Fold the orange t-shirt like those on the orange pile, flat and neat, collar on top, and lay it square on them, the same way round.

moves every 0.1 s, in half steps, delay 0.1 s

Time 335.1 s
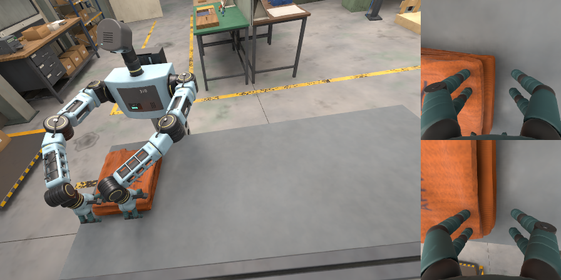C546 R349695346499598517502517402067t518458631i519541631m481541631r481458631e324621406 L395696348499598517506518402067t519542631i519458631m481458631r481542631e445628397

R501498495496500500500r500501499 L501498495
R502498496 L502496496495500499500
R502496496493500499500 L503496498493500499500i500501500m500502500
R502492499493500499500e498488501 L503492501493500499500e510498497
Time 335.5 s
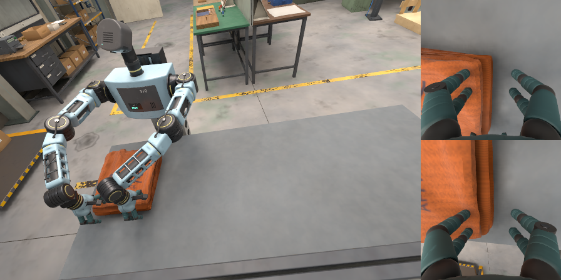C546 R349695345499599516502516401067t518458631i519541631m481541631r481458631e324621406 L395695347499599516506516401068t519542631i519458631m481458631r481542631e444628397

R500488500493500499500t501500500 L503490501494500501500e515494498
R499482503493500499500 L502482503494500501500
R500476504493500499500 L502476503493500499500
R501466506493500499500 L501468506493500499500m500499500
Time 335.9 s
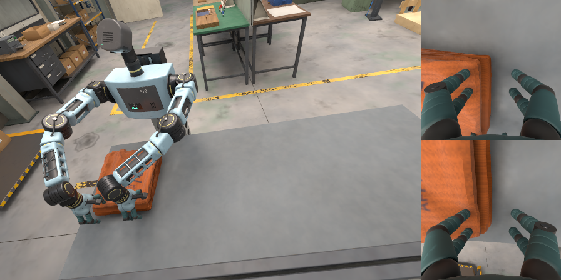C546 R349694344500599512502512401067t519458631i519541631m481541631r481458630e321617407 L395694346499599512506512401067t519542631i519458631m481459631r481542631e448626396

R501460506r500501501 L501462506m500499500
R501456506496500500500t499500500r500500501 L502456508496500500500
R500454509496500500500 L502452508496500500500
R501454511496500500500 L501454511496500500500
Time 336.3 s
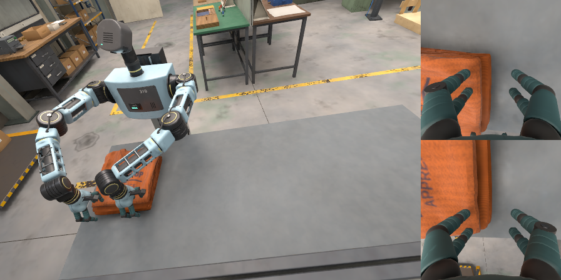C546 R349688345500600509502509400067t519458631i519541631m481541631r481459631e318613409 L396688347499600509506509401067t519542631i519458631m481459631r481542631e451622395

R500458512 L501458511
R500470509 L501472511
L501484506
hold
